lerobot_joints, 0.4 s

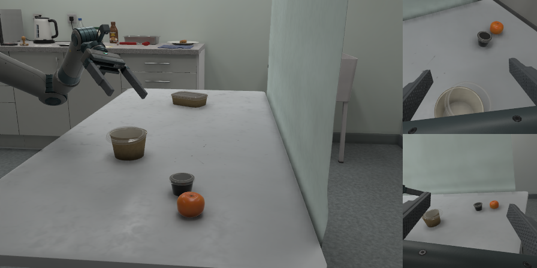R joints 34 13 -5 136 -113 77 17, 546 -30 331, 46 89 -7, 82 -45 -36, 128. L joints -12 57 43 123 -113 74 21, 531 580 207, 83 -5 -56, 9 -97 22, 128. Torso joints 599. Camera 1455 -160 435, -62 73 -29, 76 65 1
{"right_j1.pos": 33.9, "right_j2.pos": 13.0, "right_j3.pos": -5.2, "right_j4.pos": 136.3, "right_j5.pos": -113.0, "right_j6.pos": 77.5, "right_j7.pos": 17.3, "right_grip.pos": 100, "left_j1.pos": -12.3, "left_j2.pos": 56.8, "left_j3.pos": 43.4, "left_j4.pos": 123.3, "left_j5.pos": -113.3, "left_j6.pos": 73.6, "left_j7.pos": 21.4, "left_grip.pos": 100, "t1.pos": 598.6}

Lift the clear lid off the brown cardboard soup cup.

{"right_j1.pos": 33.9, "right_j2.pos": 13.0, "right_j3.pos": -5.2, "right_j4.pos": 136.3, "right_j5.pos": -112.9, "right_j6.pos": 77.5, "right_j7.pos": 17.3, "right_grip.pos": 100, "left_j1.pos": -5.5, "left_j2.pos": 69.5, "left_j3.pos": 22.4, "left_j4.pos": 126.1, "left_j5.pos": -125.9, "left_j6.pos": 83.7, "left_j7.pos": 46.9, "left_grip.pos": 100, "t1.pos": 598.6}
